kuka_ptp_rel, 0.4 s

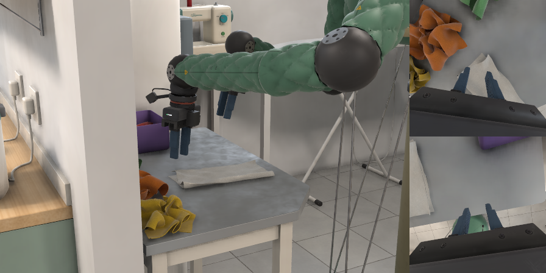R joints -10 20 -16 131 14 -98 17, 505 -197 101, 27 7 -96, 17 -98 -2, 36. L joints 56 31 -86 99 53 -81 24, 700 38 74, 10 2 -99, -72 -69 -9, 36. Torso joints 892. Base. Camera 1019 1442 560, -25 -92 -30, -96 27 -2

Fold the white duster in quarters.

R: PTP_REL {A1 -0.03, A2 0.45, A3 0.00, A4 0.05, A5 -0.54, A6 -0.07, A7 -0.11}
R: GRIP(38.6)
L: PTP_REL {A1 1.36, A2 0.91, A3 -3.08, A4 -1.42, A5 3.49, A6 3.13, A7 -16.23}
SET_torso({t1 1.0})
